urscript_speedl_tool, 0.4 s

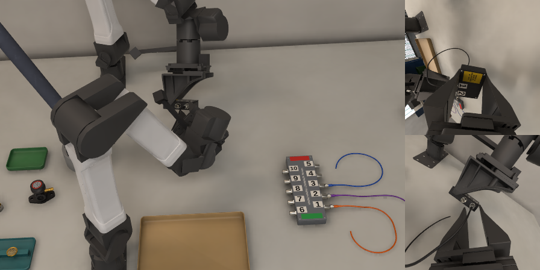R -72 823 909, -3 36 93, 70 -66 28, 28. L -112 848 969, -3 81 -59, 25 58 78, 49. Camera 931, -3 71 71, 100 4 0

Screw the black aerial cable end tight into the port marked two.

speedl(in_tool([-0.066, 0.029, -0.131, 0.04, -0.11, -0.04]), a=5) # right
rq_move(159) # right
speedl(in_tool([0.000, 0.000, 0.000, 0.00, 0.00, 0.00]), a=5) # left
rq_move(122) # left
